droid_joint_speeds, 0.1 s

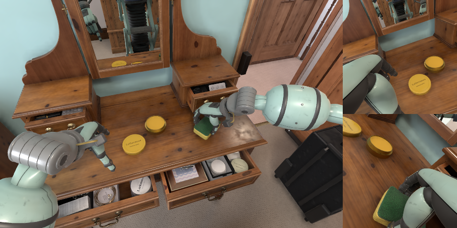R joints 70 30 -83 86 54 -52 33, 633 -71 783, -1 0 -100, 87 49 -1, 53, tips 15 13 125, 24 80 126, 7 81 125, -10 41 60. L joints 32 50 -19 117 53 -81 45, 546 270 910, 2 -31 -95, -100 -6 0, 71, tips 15 12 123, 15 -106 124, 6 -43 74, -10 -40 66. Torso joints 337. Camera 230 186 1350, 65 -19 -73, -28 -96 0

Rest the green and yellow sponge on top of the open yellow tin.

[0.19, 0.11, 0.11, 0.31, 0.12, -0.30, 0.07, 0.61, 0.000, 0.000, 0.000, 0.000, 0.000, 0.000, 0.000, 0.000, 0.000, 0.000, 0.000, 0.000, -0.01, 0.01, 0.01, 0.01, 0.00, 0.00, 0.00, 0.26, 0.000, 0.000, 0.000, 0.000, 0.000, 0.000, 0.000, 0.000, 0.000, 0.000, 0.000, 0.000, 0.000]
